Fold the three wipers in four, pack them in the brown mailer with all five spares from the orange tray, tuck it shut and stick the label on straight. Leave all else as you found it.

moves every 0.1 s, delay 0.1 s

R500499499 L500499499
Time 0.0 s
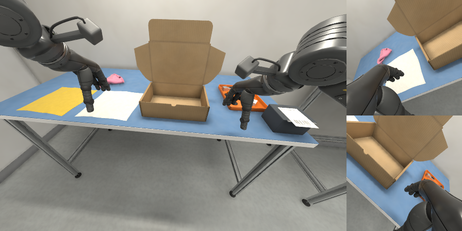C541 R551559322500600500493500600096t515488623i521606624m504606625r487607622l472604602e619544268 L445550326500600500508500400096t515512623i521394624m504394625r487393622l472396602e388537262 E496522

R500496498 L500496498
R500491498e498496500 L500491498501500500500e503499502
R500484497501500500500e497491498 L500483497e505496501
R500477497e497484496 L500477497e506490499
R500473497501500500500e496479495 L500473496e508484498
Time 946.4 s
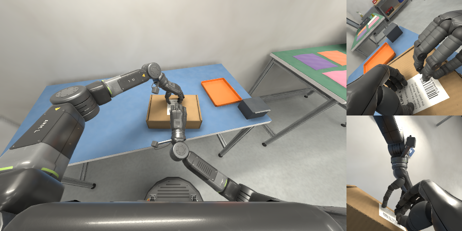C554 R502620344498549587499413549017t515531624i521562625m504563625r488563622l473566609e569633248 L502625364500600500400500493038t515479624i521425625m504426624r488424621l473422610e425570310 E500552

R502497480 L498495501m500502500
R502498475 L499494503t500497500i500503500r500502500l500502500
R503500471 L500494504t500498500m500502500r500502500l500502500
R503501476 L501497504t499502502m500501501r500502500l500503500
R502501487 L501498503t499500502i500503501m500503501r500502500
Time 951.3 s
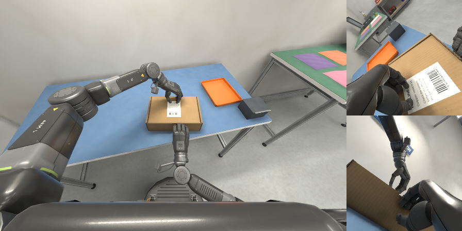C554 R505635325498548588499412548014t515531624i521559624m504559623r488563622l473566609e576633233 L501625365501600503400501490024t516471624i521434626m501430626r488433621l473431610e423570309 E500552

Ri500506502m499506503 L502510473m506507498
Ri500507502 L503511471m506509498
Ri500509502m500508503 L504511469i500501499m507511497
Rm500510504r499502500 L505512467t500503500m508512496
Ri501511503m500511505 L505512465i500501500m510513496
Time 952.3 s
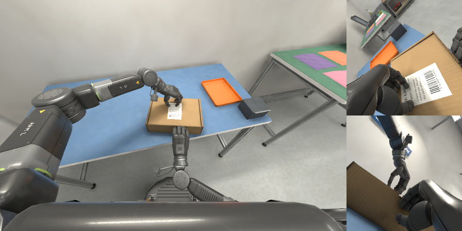C554 R505635322500546589500411546016t515530625i521561625m504561625r487564622l473566609e576632231 L500624361502600508402503482030t516475625i521434625m503427627r488433621l473431610e415570307 E500552

R500500505r500499500 L500500497m500505499
Ri500499500m500503501 Lm499495502
Ri499495499m501500500r500498499 Lm498493503
Ri499492499m500498500 Lm499495502
Ri499493499m500496499 Lm498495502
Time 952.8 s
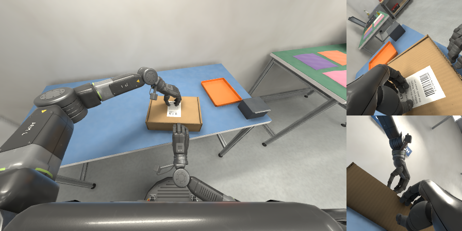C554 R505635324499547588500412547026t515530625i522570627m504572628r487564622l473566609e575633232 L500625360501600507401502486022t515473625i521434625m506438624r488433621l473431610e416570307 E500552

R500500497m500494498 L500498500
R500499492i500498499m500494498r500501500l500501500 L500495499
R500496486t500498500i500501499m500498498r500502500l500502500 L501493497499502500500
R500491483t501500500i500500499m500498499r500501500l500500499 L503493493497505501500
R502484483t500495500i500505500m500504499r500504500l500504500 L505495489495508501500
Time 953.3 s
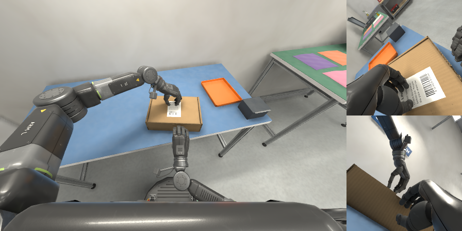C554 R505635321499547588499412547019t515530625i521563625m504565626r487564622l473566609e576632230 L500623360501600506401502487024t515473625i521434625m504434626r488433621l473431610e416569307 E500552

R506477485t500499500i500502501m500501500r500501500l500501500 L506498487495509502500
R510471488t500494500i500506500m500505500r500505500l500506500 L505501487496507501500
R513469491t500498500i500502500m500502500r500502500l500502500e512496494 L503504490498504501500
R514472495t500495500i500505500m500505500r500505500l500505500 L501505494
R512478496t500494500i500505500m500505500r500506500l500506500 L500506497
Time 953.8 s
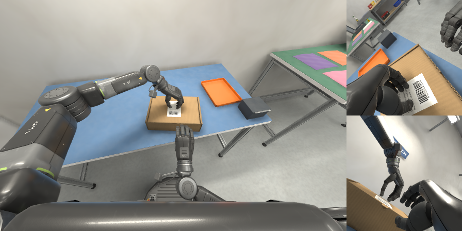C554 R508623314499547588499412547029t515525625i521569625m504569625r487569622l473571609e579631224 L502623354500600499400500498024t515473625i521434625m504434626r488433621l473431610e418569308 E500552

R508487498 L500504499
hold
Rm500501500
hold
R500499499
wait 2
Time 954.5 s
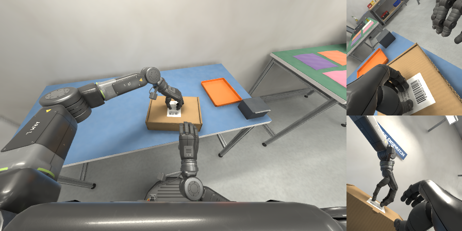C554 R512617313499547588499412547040t515519625i521574625m504574625r487575622l473577609e582630224 L502625354499600499400499498024t515473625i521434625m504434626r488433621l473431610e418570308 E500552

hold
L500500500
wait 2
L500499500
hold
L500500500
L500502500
L500505500
L500508500
L499509500m499499500
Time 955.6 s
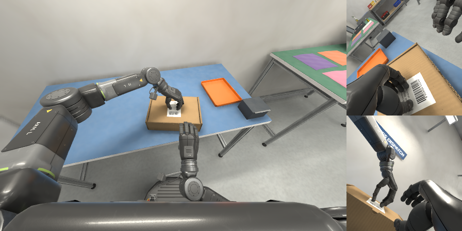C554 R512617313499547588499412547040t515519625i521574625m504574625r487575622l473577609e582630224 L502625354500600499400500498024t515473625i521434625m504434625r488433621l473431610e419571308 E500552

L499510500
hold
Lt500499500i499500500
hold
Li499499500
L499510500
Li500499500
Lm501499501
Lt500498500
hold
Lt500498500
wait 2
L499507499
L499503499
L499499497
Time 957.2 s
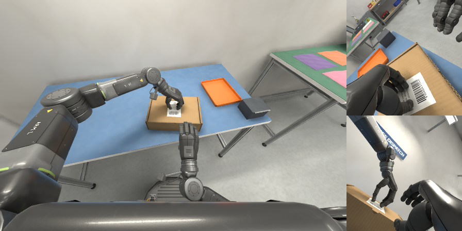C554 R512617313499547588499412547040t515519625i521574625m504574625r487575622l473577609e582630224 L502625355500600500400500498024t515473624i521434625m504434625r488433621l473431610e419571309 E500552

L499497495m500499501
L499495490
R500499500 L499495486t500501500
L500497483m500501499
L500501482
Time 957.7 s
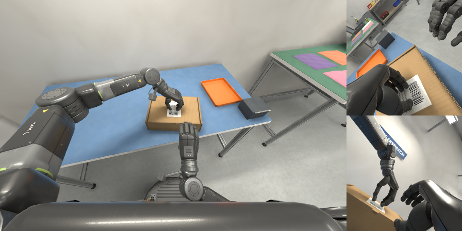C554 R512617313499547588499412547040t515519625i521574625m504574625r487575622l473577609e582630224 L501624350500600499400500498024t515472624i521433625m504433626r488433621l473431610e416570307 E500552

L499503485
L499505489
L500505494
L500505497
hold
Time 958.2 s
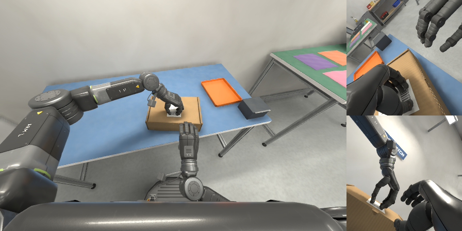C554 R512617313499547588499412547040t515519625i521574625m504574625r487575622l473577609e582630224 L501625344500600500400500498024t515473624i521433625m504434625r488433621l473431610e413570306 E500552

hold
Li500501500
L500505500
L500507499m499500501
L500508499m499499501
Li501500500
L500509500
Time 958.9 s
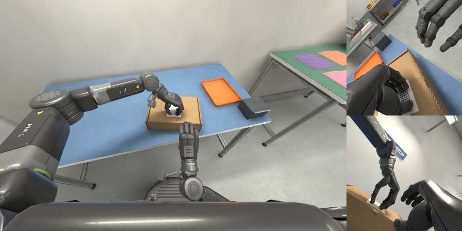C554 R512617314499547588499412547040t515519625i521574625m504574625r487575622l473577609e582630224 L501626345500600500400500498024t514473624i521434625m504434625r488433621l473431610e413570306 E500552

hold
L499510500
Lt502498500m500498501
hold
Li499499501
Lm500497501
L499509500
hold
L499510500t503497500
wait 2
R503499501t500497500i500503500m500503500r500503500l500503500 L500503500
R505499501t500492500i500509500m500509500r500508500l500508500 L500496500t503500500i499496500m501496501r500498500l500498500
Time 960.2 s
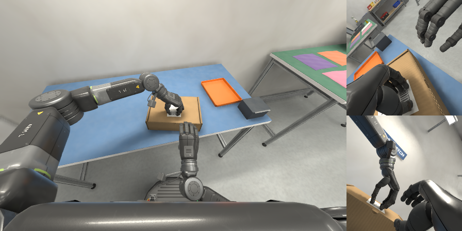C554 R512617314499547588499412547040t515519625i521574625m504574625r487575622l473577609e582630224 L501625345500600500400500499024t514473624i521434626m504433625r488433621l473431610e413571306 E500552

R508498501t500487500i500514500m500514500r500513500l500513500 L500487500t502507500i499489500m501489501r500492500l500492500
R510497500t500484500i500516500m500516500r500516500l499515498 L500480500t499514500i500485499m501484500r500487500l500488500
R513496500t500482500i500517500m500517500r500516500l499514496 L496477500500499499500t498518500i501485499m500485499r500486501l500484500
R517496500t500482499i500516499m500517500r500516500l500511495 L491477500500498498500t498519500i501485500m499486499r500484500l500486499
R521496501500499500500t500488498i500511499m500513500r500509500l500508496 L484476501501497497500t499519500i500484501m499486500r500483500l500488497
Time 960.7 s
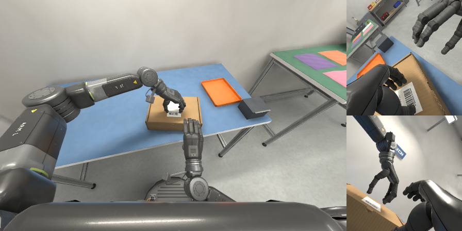C554 R516616313499547588499412547079t515500625i521594626m504594626r487594622l472596607e586629223 L501619344500600499400500498051t516484625i521419625m505417626r488420622l473417610e411567306 E500552

R524496502i500506499r500508500l500505497 L478476502501496496500t500518499i500484500m500484500r500484499l500489496
R526495502501499500500 L472478501501495496500t500516498i500489499m500485500r500486500l499487494
R527495502501499500500 L468481501500494495500i500492498r500492500
R527495503 L467484500500495495500t500504499r500494500
R526495503500499500500 L469487500500495495500l500498499
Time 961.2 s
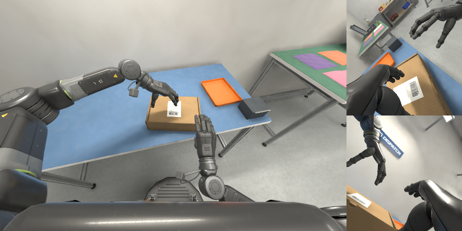C554 R527614314497546589499411546096t515488623i521605624m504607626r487607622l473601604e599622223 L490608344506600501401506491096t515512623i521397625m504395626r488396622l472397603e400564300 E500552

R525496503 L469488499501496496500
R525496503e527479503 L469489500501495496500r500499500
R525496503500500500500e526479504 L468490499501496496500
R524495503 L467490499500495496500
R524496503500499500500 L466491498500496496500
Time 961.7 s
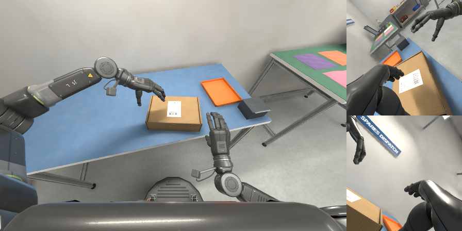C554 R541612316496546588498411546096t515488623i521605624m504607626r487607622l473601604e612612224 L473602344515599504403515482096t515512623i521395624m504394626r488393622l472396602e387563289 E500552

R523495503 L466491498500496496500
R523496503 L466493498500496496500
R521496503501500500500 L467494498500496497500
R520496503 L467495498500496497500
R519496503 L468495498501496497500
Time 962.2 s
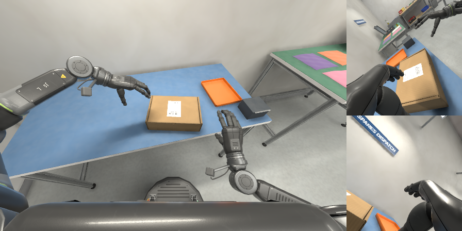C554 R552610318495546589497411546096t515488623i521605624m504607626r487607622l473602604e623601225 L456598343521598505405522475096t515512623i521395624m504394626r488393622l472396602e377563277 E500552

R518497502 L469496498501496497500
R516498503500500500500 L470497497500497497500
R515498503 L472498498500497497500
R513498503 L474499498500497497500
R512498502 L477499498500498498500
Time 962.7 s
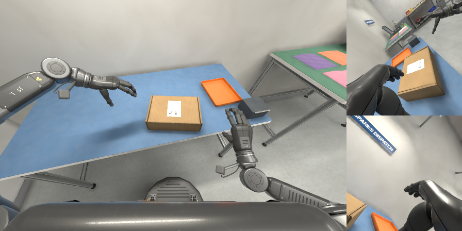C554 R560609319494545589497411545096t515488623i521605624m504607626r487607622l473602604e629591226 L442597342526596508409527470096t515512623i521395624m504394626r488393622l472396602e371562267 E500552

R510498502500500500500 L480499498500498499500
L487500499500499499500
hold
hold
hold
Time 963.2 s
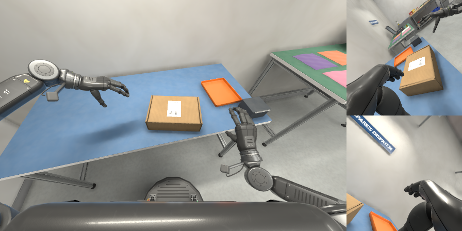C554 R563608319494545589497411545096t515488623i521605624m504607626r487607622l472602603e632586227 L435597341528596509410529468096t515512623i521395624m504394626r488393622l472396602e369562261 E500552

hold
hold
R501500501 L501500501
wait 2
R500500501
L500499501
hold
